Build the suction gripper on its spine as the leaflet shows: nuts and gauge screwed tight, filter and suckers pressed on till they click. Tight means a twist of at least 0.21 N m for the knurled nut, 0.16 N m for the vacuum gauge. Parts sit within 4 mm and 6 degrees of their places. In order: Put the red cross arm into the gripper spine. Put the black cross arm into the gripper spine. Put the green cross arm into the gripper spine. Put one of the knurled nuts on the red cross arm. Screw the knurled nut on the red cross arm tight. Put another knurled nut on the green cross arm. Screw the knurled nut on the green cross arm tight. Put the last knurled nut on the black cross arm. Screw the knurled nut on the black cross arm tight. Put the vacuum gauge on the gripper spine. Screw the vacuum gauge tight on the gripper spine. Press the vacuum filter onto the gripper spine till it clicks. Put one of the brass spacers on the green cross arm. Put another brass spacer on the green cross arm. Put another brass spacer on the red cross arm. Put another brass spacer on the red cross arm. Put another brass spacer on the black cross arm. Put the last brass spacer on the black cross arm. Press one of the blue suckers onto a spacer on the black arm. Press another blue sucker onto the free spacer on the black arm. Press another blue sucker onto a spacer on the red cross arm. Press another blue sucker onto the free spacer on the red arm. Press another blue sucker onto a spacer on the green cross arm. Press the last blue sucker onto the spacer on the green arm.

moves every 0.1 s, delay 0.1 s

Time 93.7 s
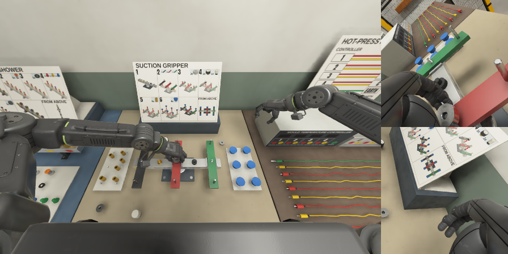C552 R584611348500600499436500577040t513513605i520565606m505565605r491534555l482533550e627560262 L486636310499600501400499503023t514477604i520442605m505441605r491465547l482465543e397564294 E500552

L501498500499569499500t499489497i499505499
L501498499498563499500t499493498i499504499m500503499e541504527
L501498499499526499500t499498500i500502500m500501500
L500498498499483500500t500501500i500499500m500499500r500501501e492492496
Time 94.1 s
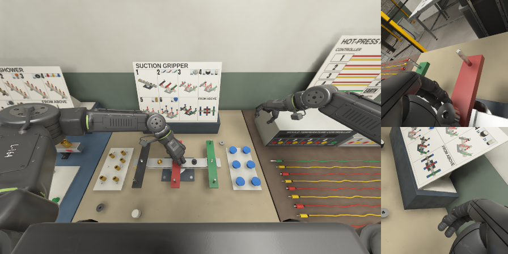C552 R584611348500600500436500577040t513513605i520565606m505565605r491534555l482533550e627560262 L486636310501600501429500571023t515477604i520441605m505441605r492464547l482465543e408566303 E500552

L499499498500449501500t499501500i500499500
L498499498500436501500t499501500i500498500m500498500
L498499498500435499500t500501500i500498500m500497500
L500499497499438498500t500502500i500498500m500497500e473505477
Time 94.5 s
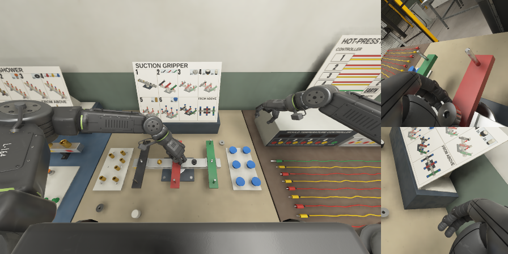C552 R584610348500600500436500577040t513513605i520565606m505565605r491534555l482533550e627560262 L486636311499600501410498543027t515479605i520439605m505440605r492465548l482465543e403562300 E500552

L502499496499439497500m500499500e475530472
L502499497500436498500t498500500i499501500r500501503l500501503e480550470
L500498499501432499500t498498500i500505500m501505500r500501508l500502507
L499498502502429499500i500505500
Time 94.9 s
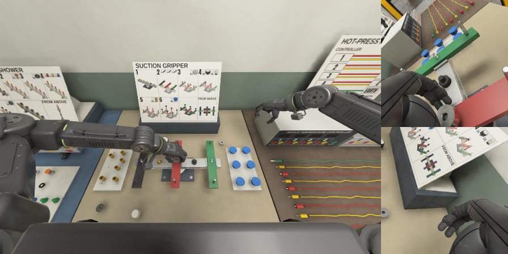C552 R584611348500600499436500577040t513513605i520565606m505565605r491534555l482533550e627560262 L486637309499600498404498474031t514480605i520437605m505438605r492465548l482466543e395568292 E500552

L500497503503442498500t499499500i500502500m500502500
L500497502503463498500t500495499i499501500m500502499r500500501
L499498501502497499500t501488497i499504499m499504498r500500498l501499498
L499500500501530500500t502484495i499506498m500505498e490478500
